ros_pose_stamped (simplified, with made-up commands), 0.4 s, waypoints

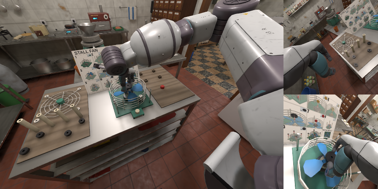R 659 -225 108, 0 0 -100, 59 -81 0, 27, tips 24 26 134, 25 90 135, 9 56 79. L 620 439 283, 1 -1 -100, -93 38 -1, 18, tips 21 -31 153, 23 -84 155, 9 -54 93. Base. Head -33 45. Camera 226 -44 495, 60 -39 -70, -54 -84 0
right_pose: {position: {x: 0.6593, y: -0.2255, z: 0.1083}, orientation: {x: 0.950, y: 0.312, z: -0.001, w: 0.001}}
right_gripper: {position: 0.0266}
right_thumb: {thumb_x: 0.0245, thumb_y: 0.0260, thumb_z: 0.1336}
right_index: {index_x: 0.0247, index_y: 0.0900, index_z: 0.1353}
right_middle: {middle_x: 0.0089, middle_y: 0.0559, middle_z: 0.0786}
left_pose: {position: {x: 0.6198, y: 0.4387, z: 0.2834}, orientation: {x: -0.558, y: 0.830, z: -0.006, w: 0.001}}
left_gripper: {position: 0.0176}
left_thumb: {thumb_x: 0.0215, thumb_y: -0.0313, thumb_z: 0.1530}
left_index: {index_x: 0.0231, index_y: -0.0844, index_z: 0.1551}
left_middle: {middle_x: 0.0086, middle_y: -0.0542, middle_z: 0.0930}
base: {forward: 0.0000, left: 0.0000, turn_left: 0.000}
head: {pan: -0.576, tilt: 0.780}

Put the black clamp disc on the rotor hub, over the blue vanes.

right_pose: {position: {x: 0.6597, y: -0.2247, z: 0.0986}, orientation: {x: 0.950, y: 0.314, z: -0.001, w: 0.001}}
right_gripper: {position: 0.0116}
right_thumb: {thumb_x: 0.0250, thumb_y: 0.0349, thumb_z: 0.1316}
right_index: {index_x: 0.0257, index_y: 0.0811, index_z: 0.1330}
right_middle: {middle_x: 0.0089, middle_y: 0.0560, middle_z: 0.0785}
left_pose: {position: {x: 0.6198, y: 0.4387, z: 0.2835}, orientation: {x: -0.558, y: 0.830, z: -0.006, w: 0.001}}
left_gripper: {position: 0.0179}
left_thumb: {thumb_x: 0.0216, thumb_y: -0.0309, thumb_z: 0.1531}
left_index: {index_x: 0.0230, index_y: -0.0847, index_z: 0.1552}
left_middle: {middle_x: 0.0086, middle_y: -0.0542, middle_z: 0.0931}
